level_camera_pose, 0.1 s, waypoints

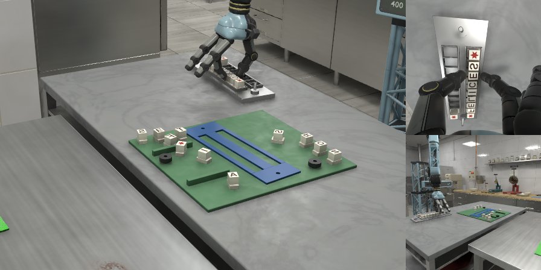R 97 647 1826, -8 100 -4, -89 -9 -45, 30, tips 0 -28 176, 30 124 158, 0 25 178, -30 124 158. Camera 702, 1 42 91, 100 -2 0
R524662707492600496411491455030t500500500i500500500m500500500r500500500

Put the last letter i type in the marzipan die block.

R524660707492600496411491455029t500501499m500499500
